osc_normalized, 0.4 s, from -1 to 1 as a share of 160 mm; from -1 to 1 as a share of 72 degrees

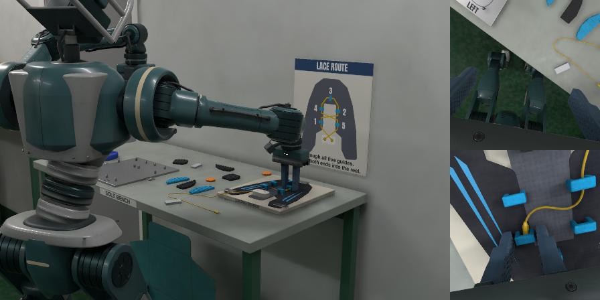R 491 -447 34, -1 -1 -100, 40 92 -1, 28. L 353 5 288, 0 0 -100, 0 -100 0, 110. Base. Camera -1119 -822 544, 91 34 -23, 35 -94 0

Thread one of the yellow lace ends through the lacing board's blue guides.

[0.073, -0.029, -0.007, 0.000, 0.000, 0.000, 0.50, 0.000, 0.000, 0.000, 0.000, 0.000, 0.000, -1.00, 0.000, 0.000, 0.000]
